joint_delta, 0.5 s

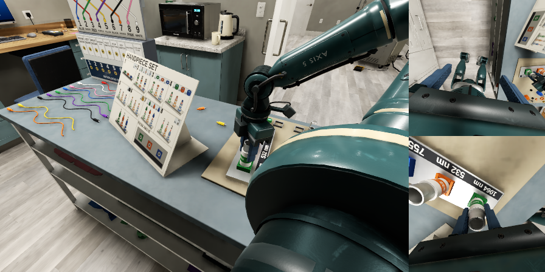R joints 11 128 -36 129 -69 52 -46, 268 -436 85, 0 0 -100, -87 49 0, 33. L joints 150 10 -109 80 -32 98 -117, 352 7 401, 0 0 -100, 0 -100 0, 110. Torso joints 374. Base. Head -47 38. Camera 88 -63 454, 54 -58 -62, -73 -68 0

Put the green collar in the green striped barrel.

R508505502500508507495515 L500500500501500500500500 B500500500
